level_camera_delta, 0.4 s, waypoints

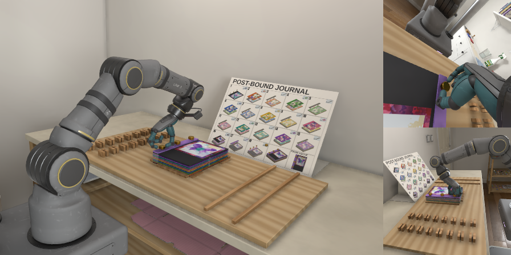R -82 365 996, 0 100 0, -91 0 -42, 14, tips 15 21 90, 14 58 92, 6 37 62. Base. Camera 1254, 1 28 96, 100 -5 0

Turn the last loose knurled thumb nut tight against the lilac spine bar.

R500500500500499500496t500503500i500497500m500500500 B500500500
